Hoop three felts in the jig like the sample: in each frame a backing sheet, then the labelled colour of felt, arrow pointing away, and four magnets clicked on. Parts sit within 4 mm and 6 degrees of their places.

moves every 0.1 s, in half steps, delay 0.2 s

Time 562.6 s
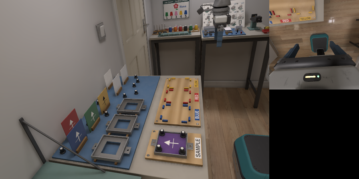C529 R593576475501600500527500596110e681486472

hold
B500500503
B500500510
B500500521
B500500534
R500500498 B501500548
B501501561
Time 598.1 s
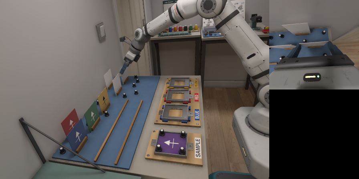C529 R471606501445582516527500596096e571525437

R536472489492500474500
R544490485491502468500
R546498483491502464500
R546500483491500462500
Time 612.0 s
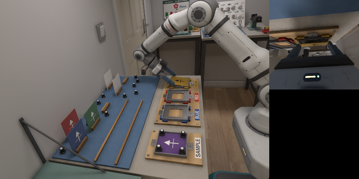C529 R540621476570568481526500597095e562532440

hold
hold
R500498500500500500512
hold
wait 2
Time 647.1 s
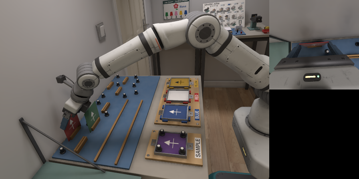C529 R422609394445582516527499596095e545536391

R502426500
R506412502500500498500
R514402508498500494500
R534412519494500486500
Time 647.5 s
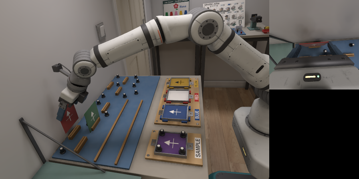C529 R422596394445582516526499596095e546534392

R559434533492500474500
R575460543491500466500
R579482545491500464500
R581496545491500462500
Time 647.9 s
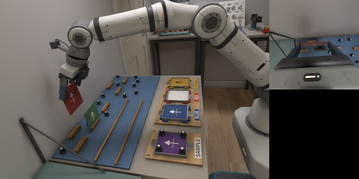C529 R434579401460591511526500596095e550530396

R583500545491500462500
R583504547489500462500
R585508549489500462500
R583514549491500462500
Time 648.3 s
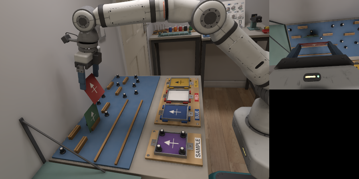C529 R449578409483598505526500597095e552528400

R585518547491502462500
R589526550491502460500
R591534552491500460500
R589544552491500462500
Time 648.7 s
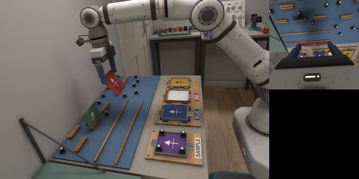C529 R467580419510599497527501596095e553528406

R587554552491500464500
R587560550491500466500
R585562547493500468500
R583562547493500468500
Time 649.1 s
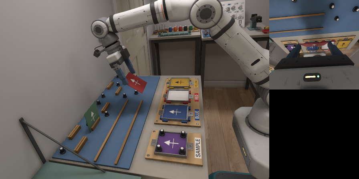C529 R489592432540591488526501596095e555527414

R581560547493500468500
R577558545493500470500
R571552539492500474500
R559542533494500478500
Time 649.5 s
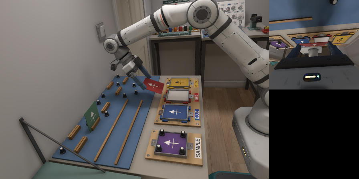C529 R505604441557580484527500596095e555529419

R548534527496500482500
R532522519498500488500
R514510508
hold
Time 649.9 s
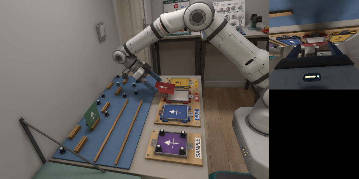C529 R518613448569569480527500596095e554532425

hold
R500500500
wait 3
R516508494
R532518491
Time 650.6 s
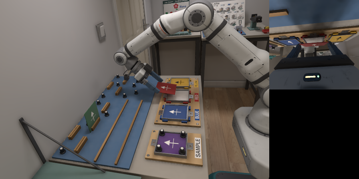C529 R518613448570569480527500596095e554532425

R540520489
R538520489
R534520489500498500500
R528516490
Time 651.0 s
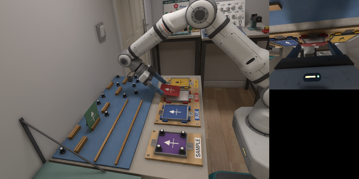C529 R525617446570569480527500596095e558528424

R522514492
R518512494
R512508498
R506504500
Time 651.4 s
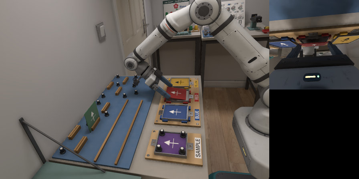C529 R530620444570569481526500597095e559527424

hold
hold
hold
hold
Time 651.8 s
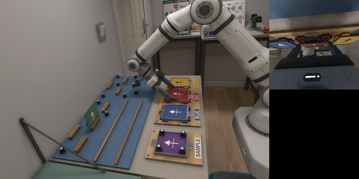C529 R531621444570569481526500597095e560526424

hold
R500500500498500500512
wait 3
R502486500
R502462500
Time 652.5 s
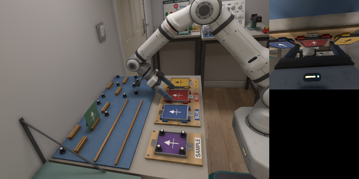C529 R531621444570569480526501597107e560526424

R500458498
R500476498
R500494500
hold
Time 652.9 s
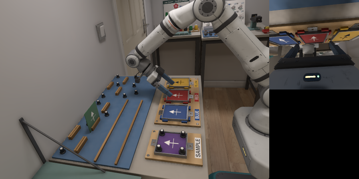C529 R532615443570569480526501597107e563524422

hold
R482500516504500508460
R461500531506500518460
R445500543508500528460
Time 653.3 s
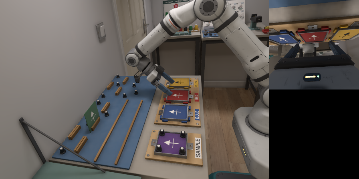C529 R531615444569569481526501597107e563524423

R437500549509500532500
R431498555509500534500
R427500559509500536500
R427500559511500538500
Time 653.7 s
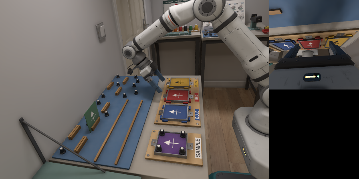C529 R519615454553583485526500597107e563525425

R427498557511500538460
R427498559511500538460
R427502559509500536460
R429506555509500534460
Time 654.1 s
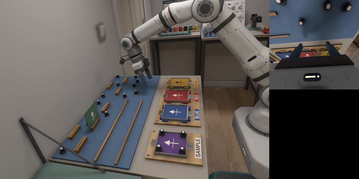C529 R503615466528596492526500597079e563526428

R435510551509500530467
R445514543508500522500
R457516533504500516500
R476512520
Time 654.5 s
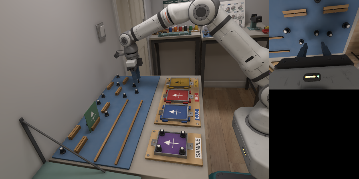C529 R487617479504600499526500596038e560530433

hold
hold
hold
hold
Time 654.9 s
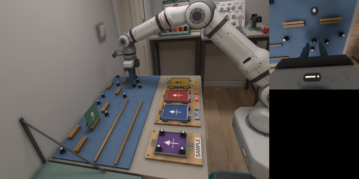C529 R484618482501600499526500596032e559532435

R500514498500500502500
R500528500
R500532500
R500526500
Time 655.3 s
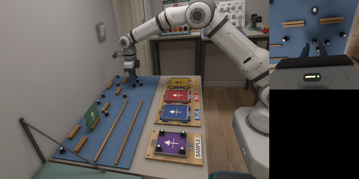C529 R484621482500600500526501596032e559532435

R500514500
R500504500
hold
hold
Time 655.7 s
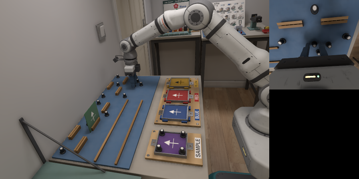C529 R484625482500600499526501596032e558533435

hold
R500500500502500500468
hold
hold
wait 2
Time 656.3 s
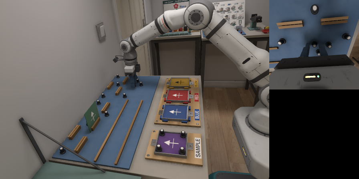C529 R484625482500600500526500596028e558533435

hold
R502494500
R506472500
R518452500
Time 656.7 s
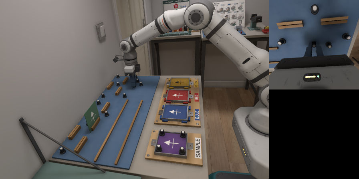C529 R484625482500600500526500596014e558533435

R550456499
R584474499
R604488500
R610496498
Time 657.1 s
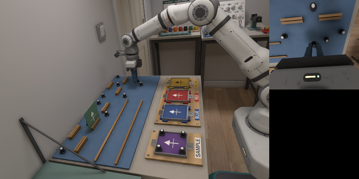C529 R489618482500600500526500596014e563528433

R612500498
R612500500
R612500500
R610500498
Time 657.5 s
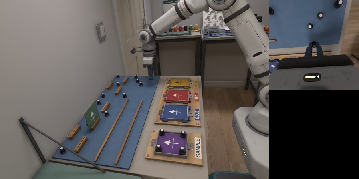C529 R512616481499600500526500596014e579517429

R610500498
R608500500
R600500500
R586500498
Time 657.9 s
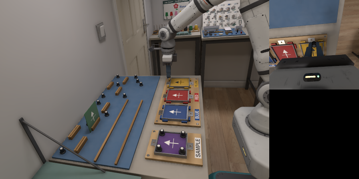C529 R536616481499600500526500596014e593509424

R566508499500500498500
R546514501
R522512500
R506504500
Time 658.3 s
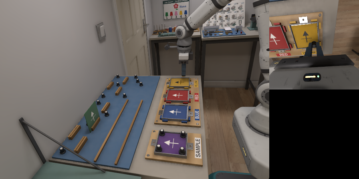C529 R555617481499600500526500596014e603506419

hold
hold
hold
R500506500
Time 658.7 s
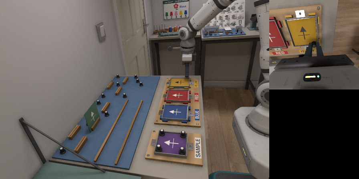C529 R558619481500600500526500596014e603506419

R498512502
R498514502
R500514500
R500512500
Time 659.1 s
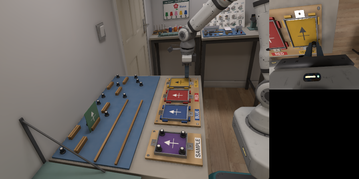C529 R558621481500600500526500596014e602506420

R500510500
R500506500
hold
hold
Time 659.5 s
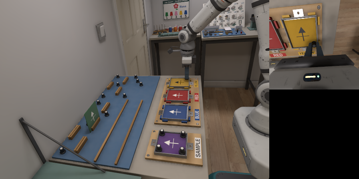C529 R558622481500600500526500596014e602506421

R500504500500500500519
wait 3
R500500500
hold
R494488502
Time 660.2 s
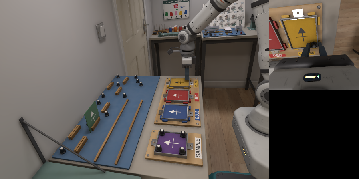C529 R558623481500600500526500596033e602507422

R486466502
R466462505
R436478513
R412494518
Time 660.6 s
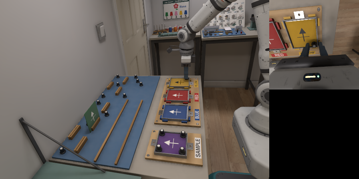C529 R556620481500600500526500596033e602506420

R402500518
R402500518
R400500518
R398500518
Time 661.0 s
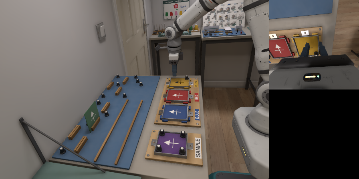C529 R539617484500600500526500596033e593510425

R400498518
R400500520
R402502520
R408502516
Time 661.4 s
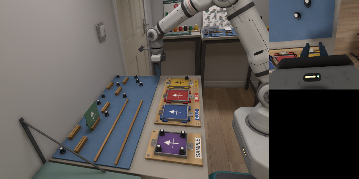C529 R517617489501600500526500596033e580517432

R418504515
R432504513
R446506511
R464504507
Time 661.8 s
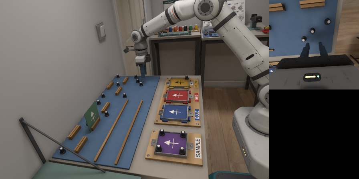C529 R497617492501600500526500596033e567528438

hold
R498498502
hold
R500500500
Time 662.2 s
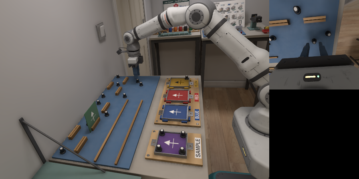C529 R489619494500600500526500596033e561534440

hold
hold
hold
R500514500
R500528500
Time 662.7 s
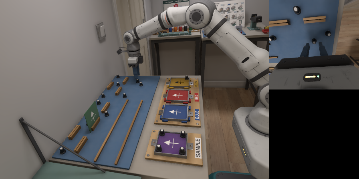C529 R489618494500600500526500596033e561534440

R500532500
R502526500
R502516500
hold
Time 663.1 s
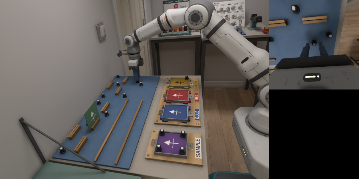C529 R489623494500600500526500596033e560535441

hold
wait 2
R500498500498500500468
hold
R500500500
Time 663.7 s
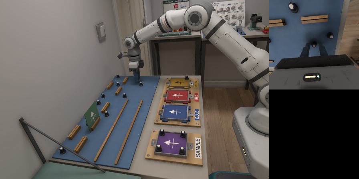C529 R489625494500600500526500596033e560535442

hold
hold
hold
hold
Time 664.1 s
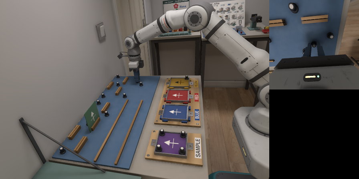C529 R489625494500600499526501596015e560536442

hold
R502496500
R504474498
R514452492
R542456479
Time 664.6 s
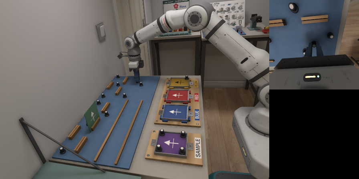C529 R489625494500600499526501596013e560535442

R571472467
R589486458
R595496454
R597500452
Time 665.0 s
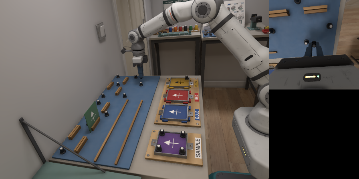C529 R497617490500600500526500596013e568526437

R599500454
R599500454
R597500452
R595500454
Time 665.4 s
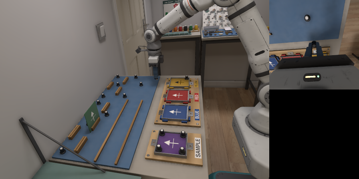C529 R518616480500600500526500596013e583514427

R595500456
R587500458
R575500463
R554508473
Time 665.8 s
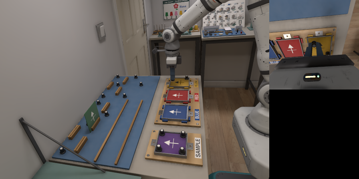C529 R542616469500600500526501596013e601505415

R538514483
R518512492
R506504496
hold
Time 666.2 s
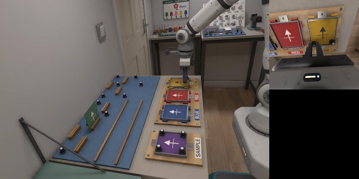C529 R553618463500600499526501596013e606504411

hold
hold
R498506500
R498512500
R500514500
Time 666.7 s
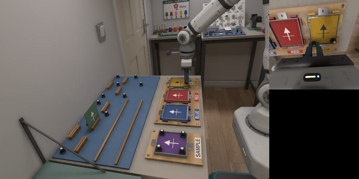C529 R553619463500600499526501596013e606504411

R500514500
R500512500
R500510500
hold
